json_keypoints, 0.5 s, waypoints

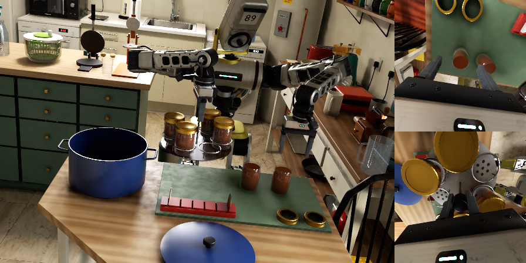R 453 -111 277, -1 0 -100, -99 -17 1, 27. L 493 232 202, 0 0 -100, 1 -100 0, 83. Base. Camera 1859 -167 817, -92 4 -39, -1 99 12
{"right": {"points": [454.1, -111.0, 397.1, 475.8, -107.0, 276.8, 429.3, -114.9, 277.4]}, "left": {"points": [493.4, 232.2, 322.2, 493.5, 180.9, 202.1, 492.8, 283.9, 202.3]}, "base": [0.0, 0.0, 0.000]}

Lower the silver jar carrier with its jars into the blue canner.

{"right": {"points": [472.6, -307.7, 418.6, 489.8, -305.0, 298.4, 453.2, -311.1, 298.8]}, "left": {"points": [492.3, 232.2, 323.3, 492.7, 180.8, 203.2, 492.0, 283.9, 203.4]}, "base": [0.0, -0.1, 0.000]}
